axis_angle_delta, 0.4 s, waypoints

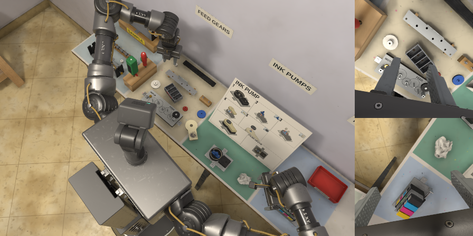R 380 -372 236, 0 0 -100, 55 84 0, 110. L 496 367 233, 5 2 -100, 53 -85 1, 42. Base. Camera -27 -244 1385, 28 28 -92, 76 -65 3

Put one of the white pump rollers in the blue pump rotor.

right position: 0.0 0.0 0.0
left position: 1.7 15.4 -1.6; rotation: 0.00 0.05 -1.00 13.6
base: 0.0 0.0 0.0
